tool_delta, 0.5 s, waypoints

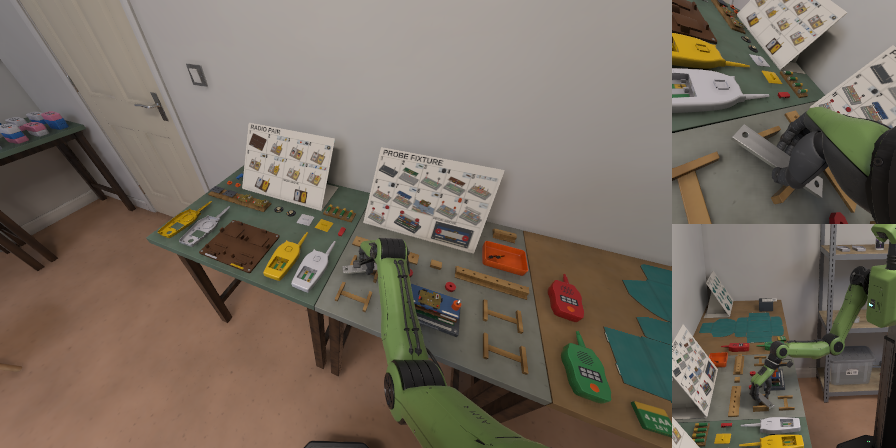R 101 664 499, 0 100 0, -16 0 99, 24, tips 15 27 124, 23 66 125, 6 66 125, -10 42 57. Base. Camera 699, 0 69 73, 100 0 0

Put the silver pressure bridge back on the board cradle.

R501500489500500500486t500507499i499495499m500498499r500500499 B500500500
